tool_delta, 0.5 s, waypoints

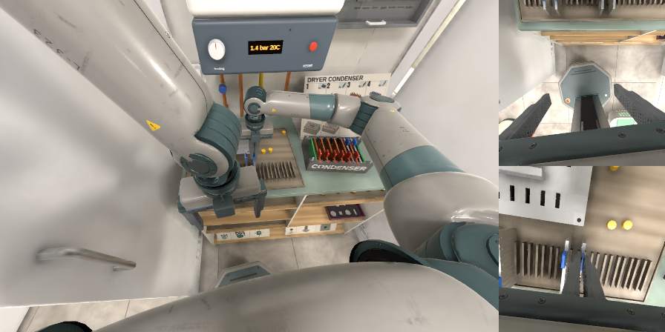R 19 552 474, 0 100 0, 100 0 9, 6. L -49 402 145, 0 100 0, 97 0 22, 128. Camera 634, 0 80 60, 100 0 0

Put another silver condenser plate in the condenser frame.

R501500453500500500494 L500500500500500500500
